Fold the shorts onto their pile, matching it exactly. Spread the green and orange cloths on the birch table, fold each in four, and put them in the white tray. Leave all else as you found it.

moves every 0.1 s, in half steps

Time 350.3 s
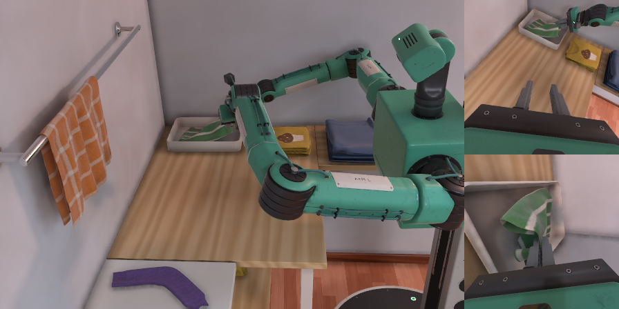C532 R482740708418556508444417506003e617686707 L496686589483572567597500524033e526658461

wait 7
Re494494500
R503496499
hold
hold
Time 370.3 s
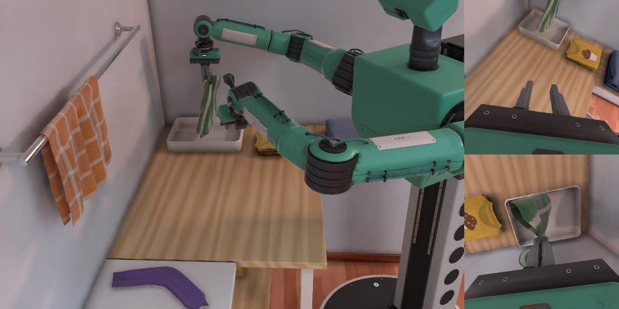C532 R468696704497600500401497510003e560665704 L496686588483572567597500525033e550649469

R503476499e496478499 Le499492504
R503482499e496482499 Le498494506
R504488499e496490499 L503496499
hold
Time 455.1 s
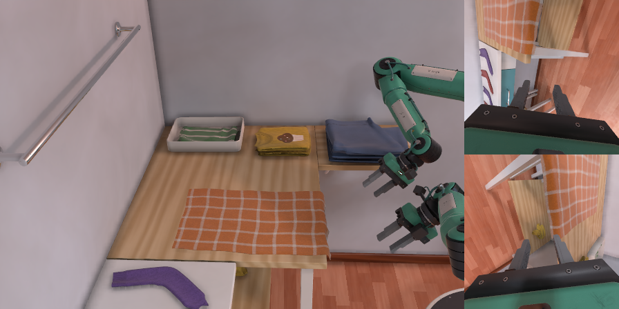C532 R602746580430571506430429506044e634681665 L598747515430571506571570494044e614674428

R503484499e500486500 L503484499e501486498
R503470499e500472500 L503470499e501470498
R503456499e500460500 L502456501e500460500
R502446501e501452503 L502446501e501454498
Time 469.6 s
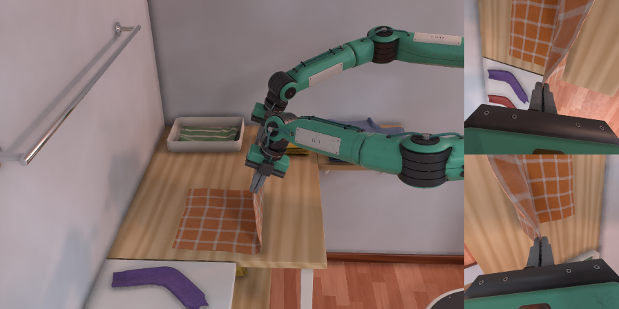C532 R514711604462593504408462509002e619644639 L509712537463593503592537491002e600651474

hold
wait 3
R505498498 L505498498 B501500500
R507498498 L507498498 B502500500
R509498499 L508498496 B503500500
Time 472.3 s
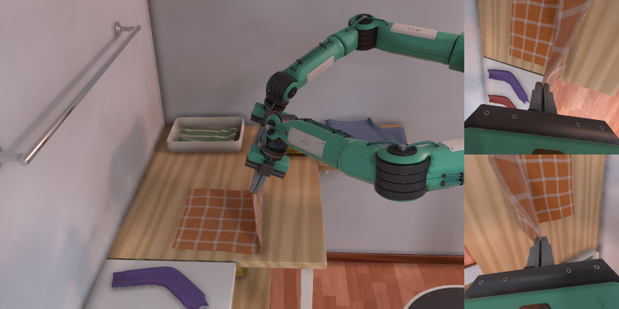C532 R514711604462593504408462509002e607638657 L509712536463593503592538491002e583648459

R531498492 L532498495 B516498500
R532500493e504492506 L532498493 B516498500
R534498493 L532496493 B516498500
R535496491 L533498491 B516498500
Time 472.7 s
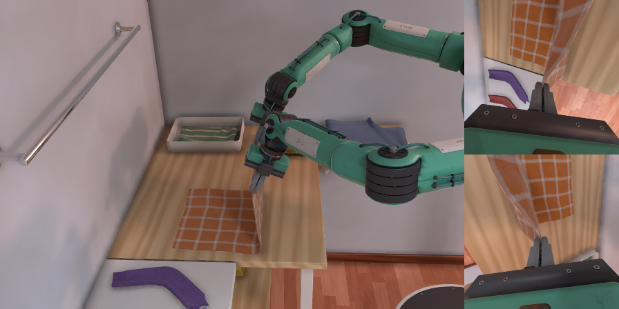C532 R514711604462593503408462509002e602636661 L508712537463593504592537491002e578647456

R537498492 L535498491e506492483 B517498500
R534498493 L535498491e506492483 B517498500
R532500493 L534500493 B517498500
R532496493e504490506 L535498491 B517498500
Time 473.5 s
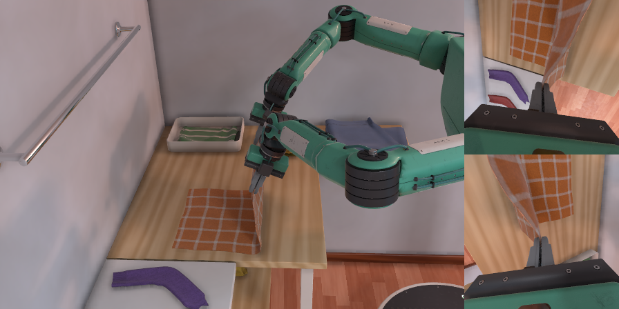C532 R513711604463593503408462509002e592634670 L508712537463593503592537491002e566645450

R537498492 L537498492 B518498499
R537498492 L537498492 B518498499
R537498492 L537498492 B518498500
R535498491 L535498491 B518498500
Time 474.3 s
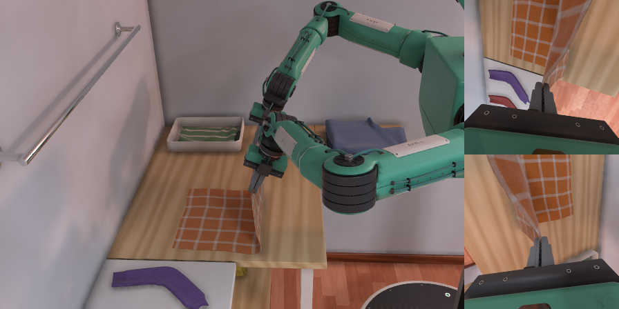C532 R513711604463593503408462509002e581632677 L507712537463593504592537491002e555645446

R535498491 L535498491 B517498500
R532498493 L535498491 B517498500
R532498493 L532500493 B517498500
R534498493 L532500493e505494493 B517498500
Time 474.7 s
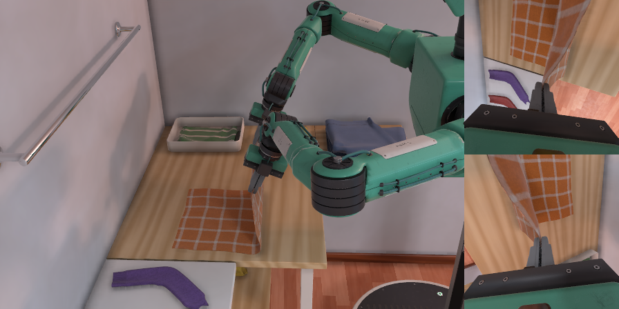C532 R513711604463593503408463509002e575632680 L507712537463593504592537491002e549645445

R532498493e502496501 L532500493 B516499500
R532498495 L534498493 B515499500
R532496493 L532496493 B515498500
R532502493 L531500492 B515498500
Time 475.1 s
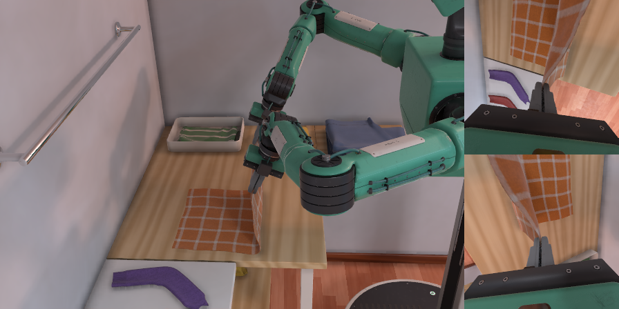C532 R513711604463593503408463509002e569631682 L507712537463593504592537491002e544643444

R528500493 L527498495 B515498500
R527498495 L527498495 B514499500
R527498495 L528500493 B513499500
R528498493 L528498493 B513499500
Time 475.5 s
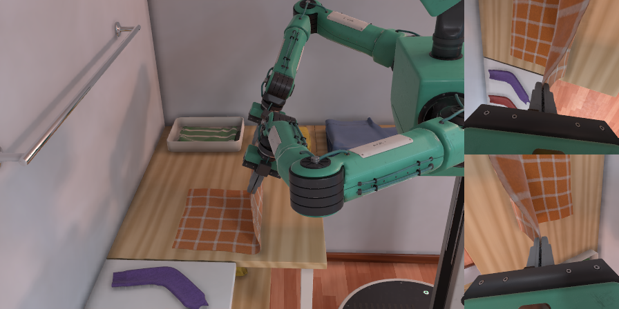C532 R512711604463593503408463509002e564631684 L507712537463593504592537491002e539644443

R526498492502500501500 L526498492 B512498500
R523498496 L525498496 B512498500
R523498496 L523500496 B511499500
R523498496 L523498496 B511499500
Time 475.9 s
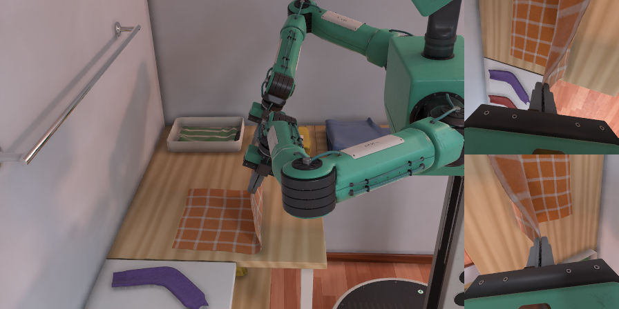C532 R512711604462593504408462509002e559631685 L507712537463593504592537491002e535644443

R521500495 L521500495 B510499500
R521498495 L520498497 B509499500
R518500496 L518498496 B508499500
R518498498 L518498496 B508499500
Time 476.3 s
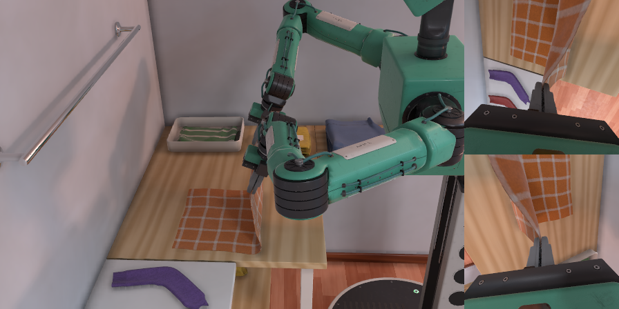C532 R512711603463593504408462509002e556631686 L507712537463593504592537491002e531644443

R516498497 L516498497 B508499500
R514498497 L514500497 B507499500
R512498496e498496499 L512500496 B506499500
R511498498e499494497 L511498498 B505500500
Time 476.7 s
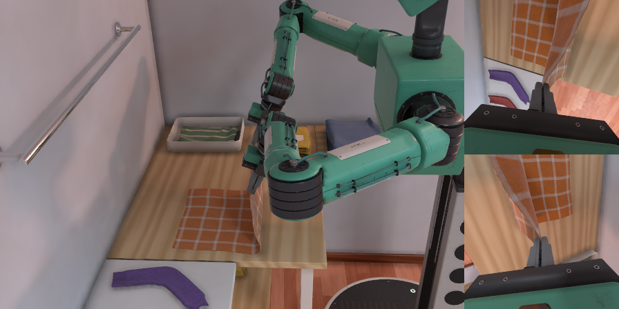C532 R512711604463593504408462509002e553631687 L506712537463593504592537491002e529644443

R511498498 L511498498 B504500500
R511500498 L511498498 B504499500
R509498499 L509498499
B502500500
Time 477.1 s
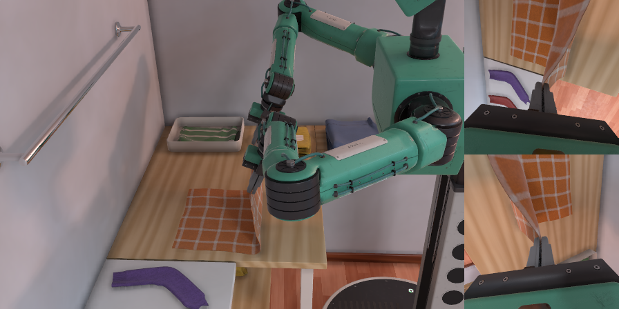C532 R512711604463593504408462509002e551630687 L507712537463593504592537491002e527644443

R504498499 L504498499
R505498498 B501500500
hold
hold
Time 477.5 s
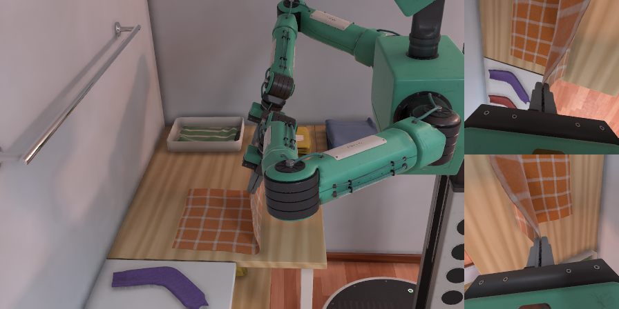C532 R512711604463593504408462509002e551630687 L507712537463593504592537491002e527644443

hold
hold
hold
hold
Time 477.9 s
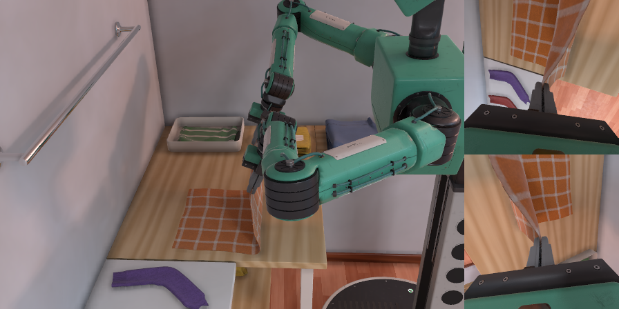C532 R512711604463593504408462509002e551630687 L506712537463593503592537491002e527644443

hold
hold
hold
hold
R483514505498500493500 L483514505500500494500
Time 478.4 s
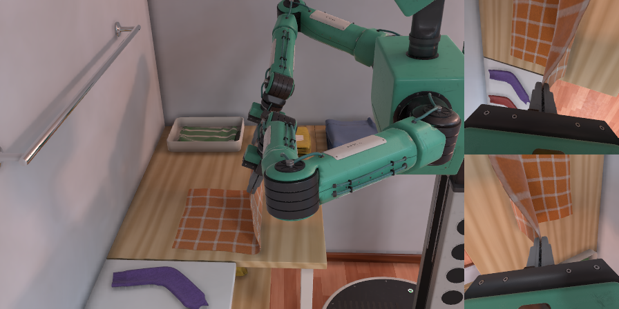C532 R512711604463593504408462509002e551630687 L506712537463593503592537491002e527644443

R464530510498500487500 L464532510498500487500
R455540513498500482500 L455540513498500482500
R453540513497500484500 L453538513497500484500
R457538512497500484500 L455536511499500485500
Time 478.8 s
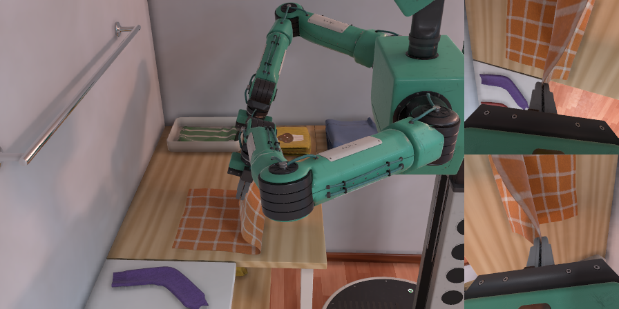C532 R503719606473596502404473509002e549635686 L497720539474596502596526491002e525648447

R460534511499500485500 L459536513499500485500
R458536510499500485500 L459536513499500485500
R458536510497500484500e477522475 L458538510499500485500
R461536509497500486500 L459536508498500487500
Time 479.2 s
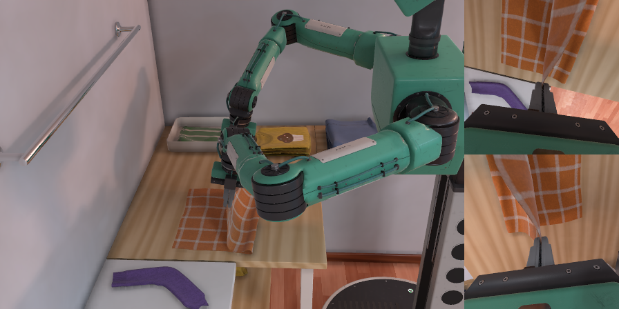C532 R494727608485599501402485509002e545640683 L488728541485599501598515490002e521653453

R462534505498500489500 L462534505498500489500
R465534502500500489500 L464532504500500489500
R465532502500500489500 L465532502500500489500e490520528
R465532502500500489500 L465534502500500489500e488516534
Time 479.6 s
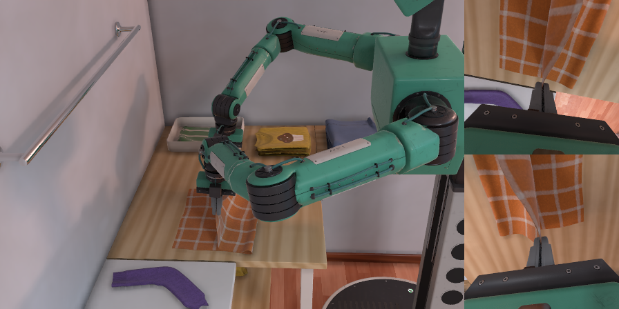C532 R485735610494600501401494510002e541645678 L480736542494600500599506490002e519657459

R465532502500500489500 L464532504500500489500
R465532502498500489500 L464532504500500489500
R464532504497500490500 L465532502498500489500
R464534504499500491500 L465532502498500489500
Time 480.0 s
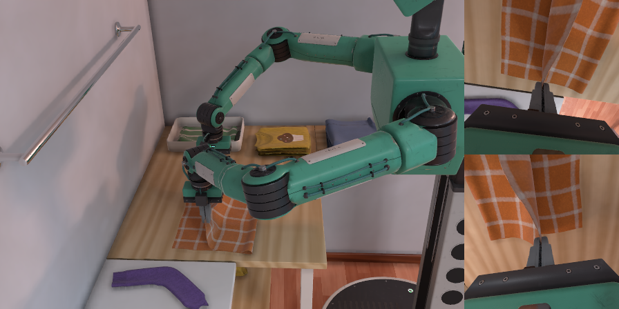C532 R477742610502600499400502510002e537652672 L472743543503600500599497490002e517661466

R467534503500500489500 L466532505499500491500
R471526502499500491500 L469528504498500493500
R476518502500500494500e485520465 L476522502498500493500
R480516501500500494500e487518465 L480516501500500494500
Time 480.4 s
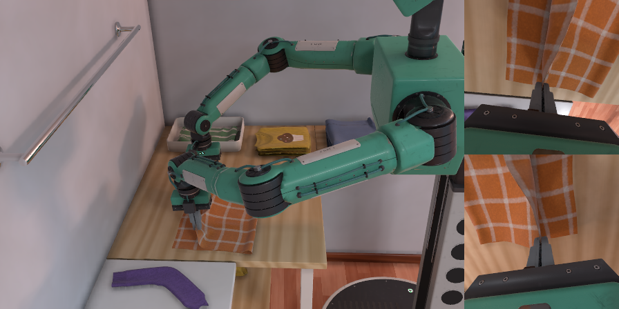C532 R470748611509600499401509509002e534657665 L465750544509600499599490490002e515666474

R480516501500500494500e486524463 L480514501500500494500
R480518501498500493500e485528460 L478518501500500494500
R478518503498500493500 L478518503498500493500
R478518503500500494500 L478516503498500493500
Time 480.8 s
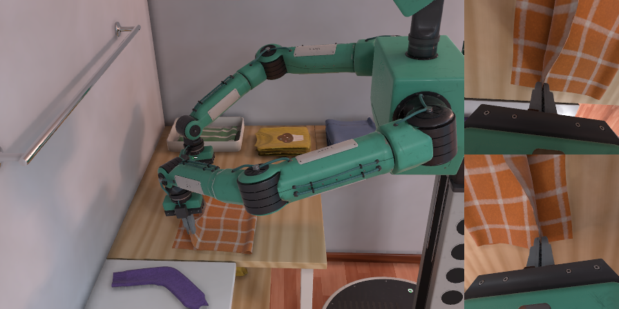C532 R466752611515599498402515509002e531662658 L460753544515599499598485490002e515670481

R480514501499500496500 L482514504500500494500
R492508499 L491510501
R500502500501500498500
R502498501
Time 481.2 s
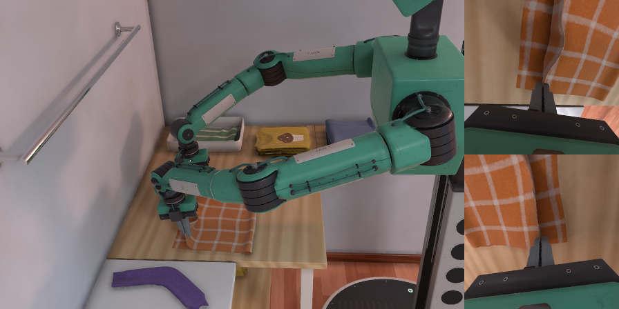C532 R463755612517598498402517509002e530665653 L457756545518598499598482490002e514672486

hold
hold
hold
L502498501
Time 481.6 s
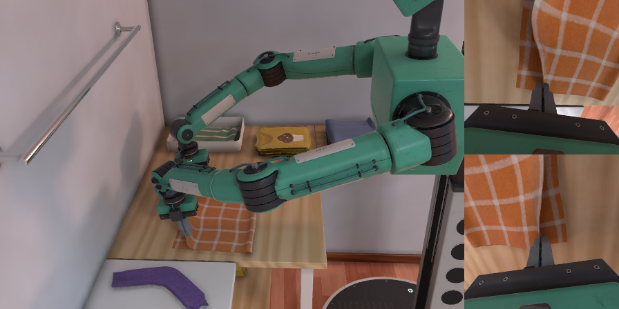C532 R463755612518598498402518509002e530665653 L457756545517598499598483490002e514672486

hold
hold
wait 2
R497502501499500497500 L498502499499500497500
R493508502499500496500 L494508500498500495500
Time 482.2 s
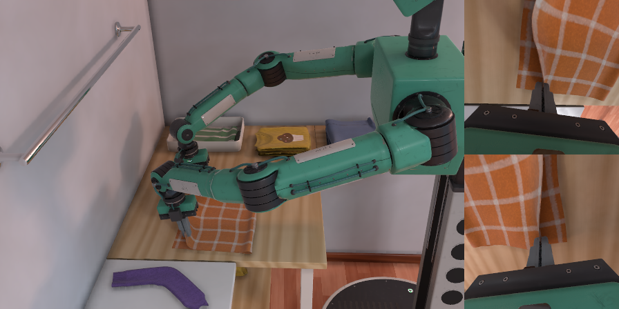C532 R462755612518598498402518509002e530666652 L457756545518598498598482490002e514672487

R489512500500500494500 L491512501498500493500
R490510498500500494500 L492512499499500496500
R491508501499500496500 L492510499499500496500
R493510502499500496500 L494508500499500496500
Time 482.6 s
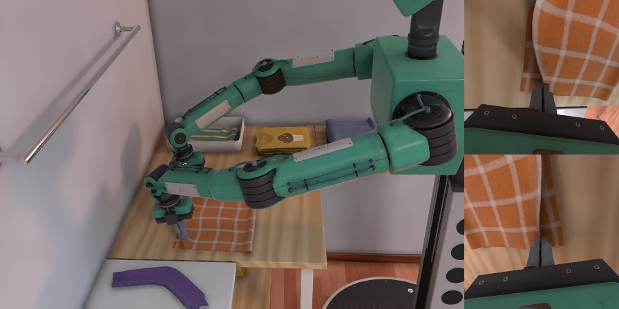C532 R459758612522597498403522509002e528669645 L454759545522597498597478491002e515675494

R491512501499500496500 L493510502500500494500
R491510501499500496511 L494510500499500496511
L498504499499500497500
R502498501501500498522 L503498499498500499520
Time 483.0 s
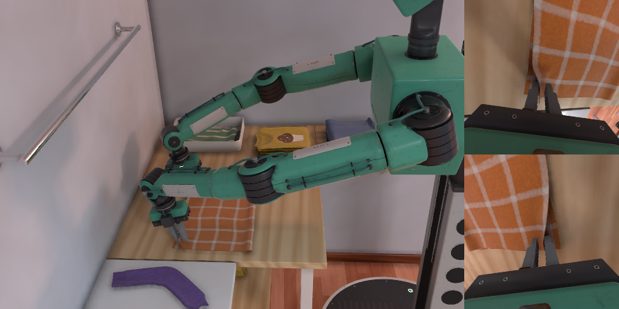C532 R457760612525597497404526509013e528673637 L453761545526597497596474491013e515677501

R504492499 L503494499
R503492499 L502494501
R497492501 L498492499
R496490501499500502500 L496490501501500503500
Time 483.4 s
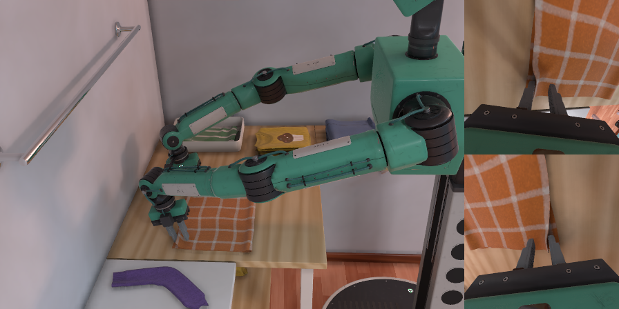C532 R456759612526597498404526509026e527674636 L452760545526597497596474491026e515677502

R494488500501500504500 L492488499
R493486502501500504503 L492488499501500503503
R493488502 L493488502
R493490502501500503500 L494488500499500504500
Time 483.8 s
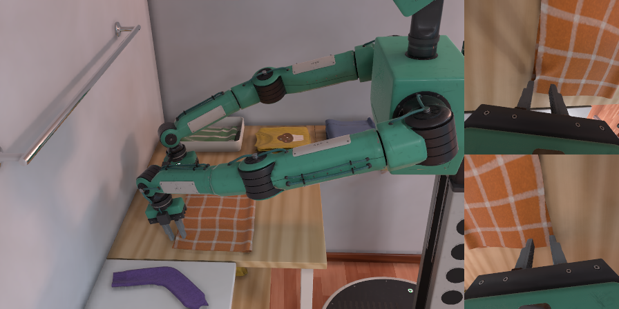C532 R454757613524597497403524509029e527673634 L450759545524597498596476491029e515676504

R494490500 L494488500
R495486502501500504500 L492486499501500504500
R498478499500500506500 L496478501502500507500
R499468502501500509504 L498468499500500511504
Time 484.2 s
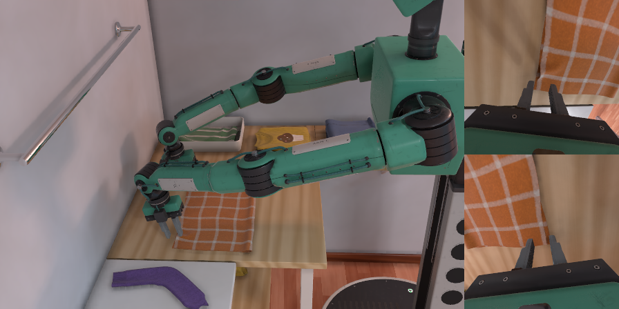C532 R452755613521598498403521509029e527671635 L447756546521598498597479491029e515674504

R502464501502500511500 L503464499502500511500e490474462
R502462501502500513505 L503464499502500511508
R511458500502500513500e506458549 L510456497502500513500
R520450499502500513506e506450553 L522450497502500513506
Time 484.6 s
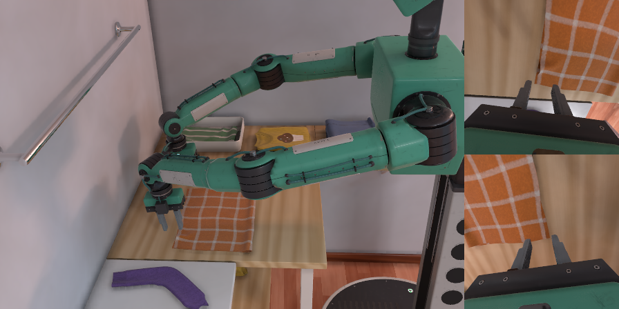C532 R452748613512599499401512509038e528663647 L447749546512599498599488490038e513667492

R526446499500500513500 L529446496502500511500
R529446498500500513505 L529446498502500511505
R529446498500500511500 L529448498502500511500
R526450499500500511500 L527450497500500511500
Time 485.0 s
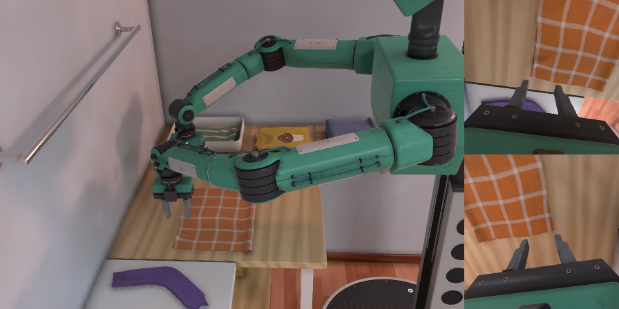C532 R457737612503600500400503509049e531652660 L453738545503600500599497490049e514660478

R517468500 L518468498500500506500
R509488499501500503500
hold
hold
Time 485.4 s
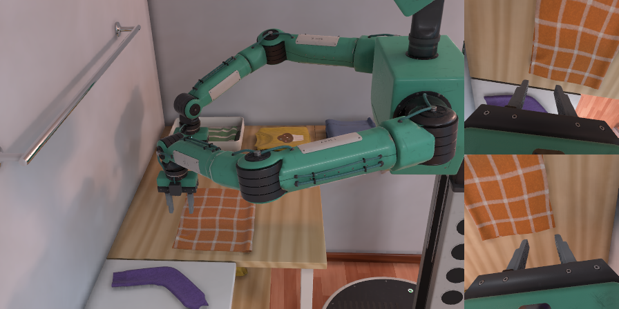C532 R459733612500600500400500509049e533649663 L455734545500600500600500490049e514658475

hold
hold
hold
R502494501
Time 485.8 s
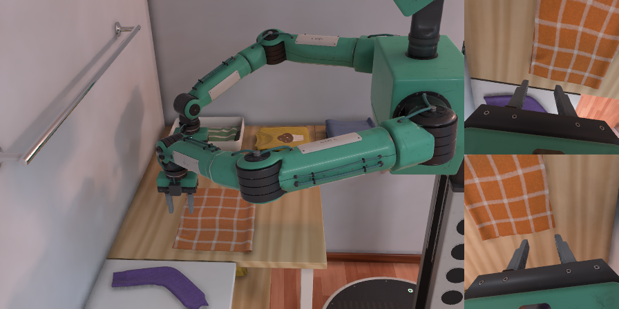C532 R459733612500600500400500509049e533649663 L455734545500600500600500490049e514658475

hold
hold
hold
R517502487500514500500e496498494 L503500510500514500500
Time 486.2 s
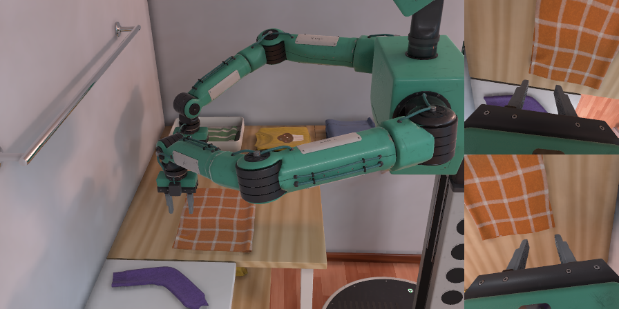C532 R459732612500600500400500509049e533649663 L455734545500600500600500490049e514658475

R531504473500530500500e498496495 L503504520500530500500
R537506469500536500500e498496495 L503506527500536500500
R537506469500536500503 L505506527500536500503e495506530
R535506468500536500500 L505504527500536500500e495502532
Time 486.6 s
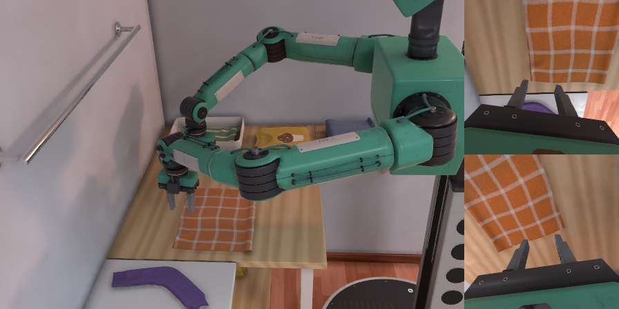C532 R466734606500600500406500533052e533647663 L455735550501600500594499467052e513658480

R535504468500534500500 L503504527501534503500
R535504468500534500500 L503506527501534503500
R535506468500536500500 L504506525500536500500
R537506469500536500500 L506506525500536500500
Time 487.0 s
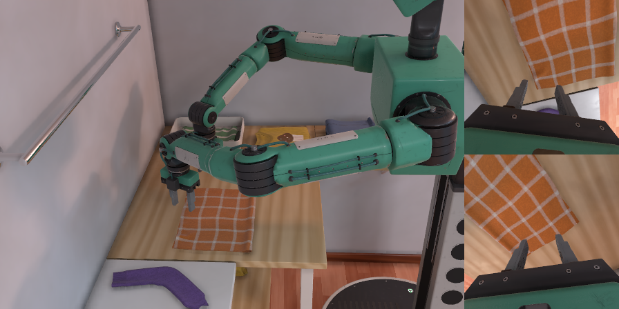C532 R473736600500600500417500556052e532646663 L455737555500600500583500444052e513659484

R537506469500534500500 L504506525500534500500
R535506468500534500500 L503504527500534500500
R535506468500536500503e493500485 L503504527500536500503
R537506469500536500500e492496482 L504506525499536502500
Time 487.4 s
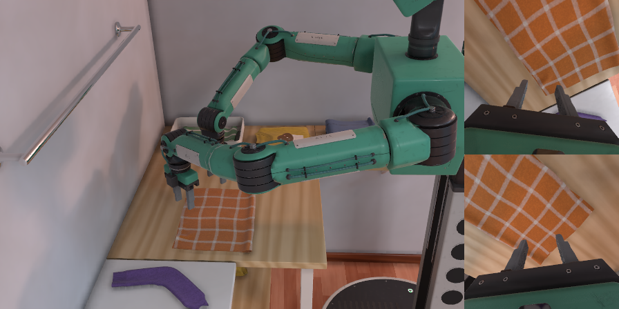C532 R480737593500600500434499575055e532646661 L455738561501600500566499425055e512661490

R537504469498536499500e493498485 L504506525499536502500
R535506468498536499500 L504506525500534500500
R535506468500534500500 L504506525500534500500
R535506468500534500500 L503506527500536500500
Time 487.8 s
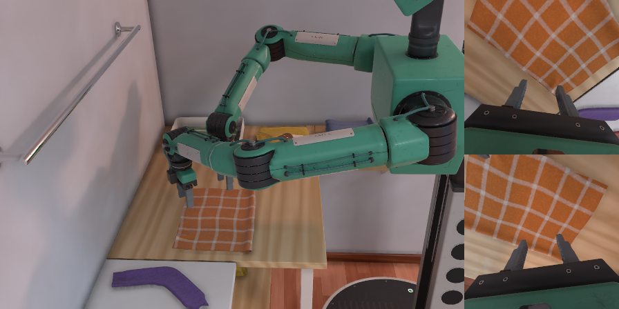C532 R487739586500600500456500590055e531645659 L456740567500600499544499410055e512662495

R537506469500536500500 L504504525500536500500
R537506469500536500500 L505504527502534501500e501504532
R535506468500536500500 L504504525502534501500
R535506468500534500500e492498476 L504504525499536502500
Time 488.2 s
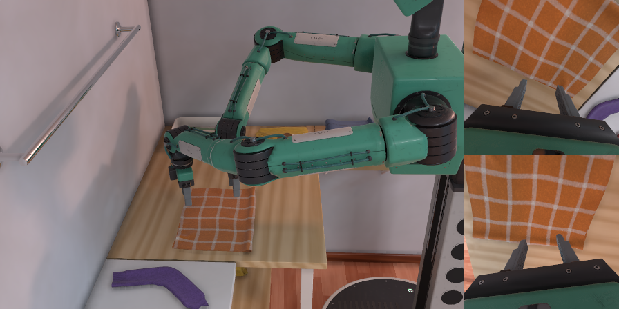C532 R494740580500600500481500598055e530645656 L456742572500600500519500402055e512663501

R535506468500534500503e492500476 L504506525499536502503
R535504468500536500500 L503506527500534500500
R534504470500534500500 L504504525500532500500
R523504483500520500500 L505502515500520500500
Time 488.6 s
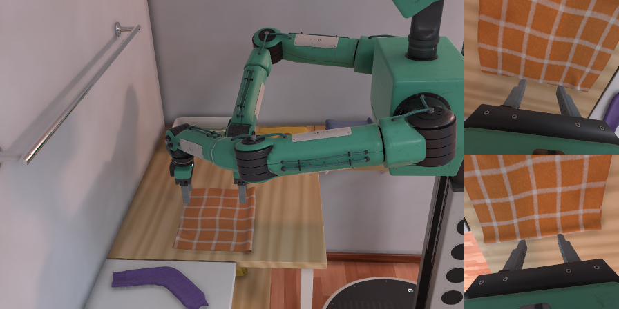C532 R501742573500600500507500600058e528645651 L456743578500600500494500400058e513665506

R509500493
L501498498
hold
hold
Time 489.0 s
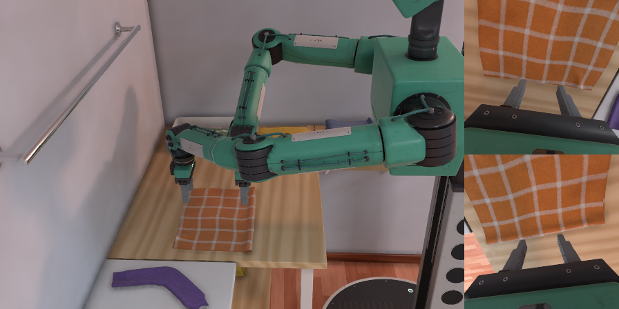C532 R502742572500600500509500600058e528645651 L456743579500600500491500400058e513665507

hold
hold
hold
R500500500
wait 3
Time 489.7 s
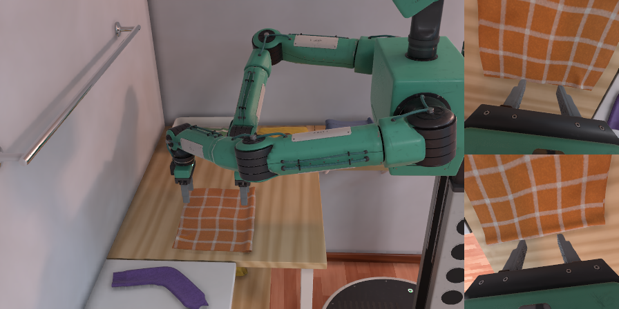C532 R502742573500600500509500600058e528645651 L456743579500600500491500400058e513665507

R503520499 L501520498
R504542499 L499542497e508524524
R504554501 L497554497500502500500e511532528
R503552503 L494550498e511530529
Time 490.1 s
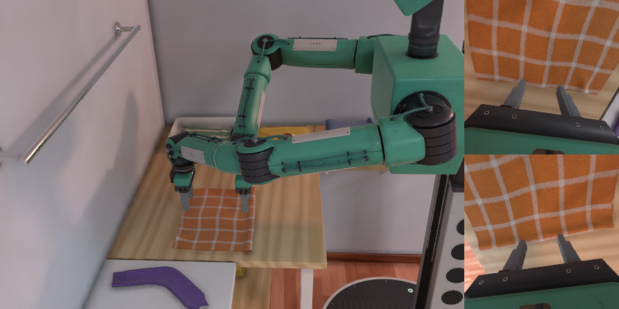C532 R502751573500600500509500600058e528649649 L455752578500600500490500400058e514669510

R506552502 L497552497
R504548501 L498546499
R504534499 L501534498
R503520499 L501520498
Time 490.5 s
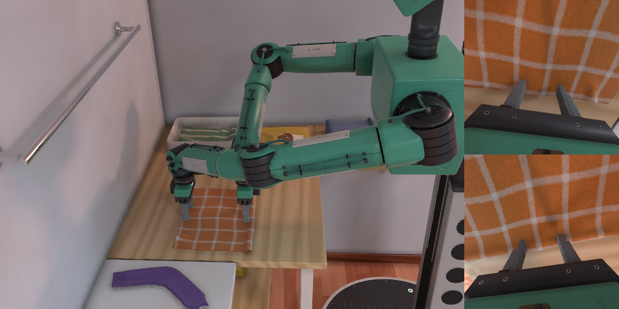C532 R503760573500600500509500600058e527656648 L455761578500600500490500401058e516675514

R501510498 L503512499
R503510499 L503510499
R503510499 L503508499
R502510501 L503508499
